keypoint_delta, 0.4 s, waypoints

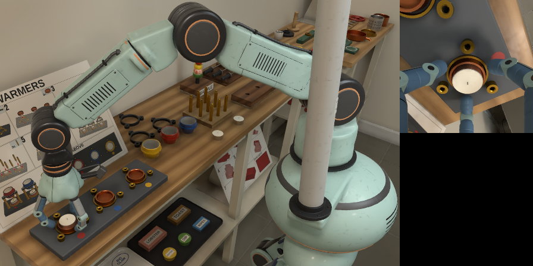R -271 695 653, 1 100 -1, -11 -1 -99, 55, tips 0 -35 146, 32 18 146, -30 18 146. Base. Camera 737, 3 55 83, 100 -6 0

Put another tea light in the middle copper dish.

R513470515499500496500500505t500500500i499499500m500499500 B500500500
